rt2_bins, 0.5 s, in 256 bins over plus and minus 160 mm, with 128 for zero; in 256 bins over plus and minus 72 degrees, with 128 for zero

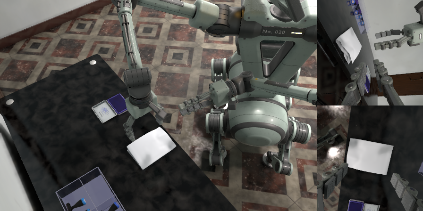R 480 -421 117, 0 0 -100, 71 -71 0, 98. L 368 -304 104, 49 -85 -16, 8 -14 99, 18. Camera 1012 -236 920, -61 -15 -77, -18 98 -6

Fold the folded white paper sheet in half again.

1 128 128 128 128 128 128 40 128 128 128 128 128 128 215
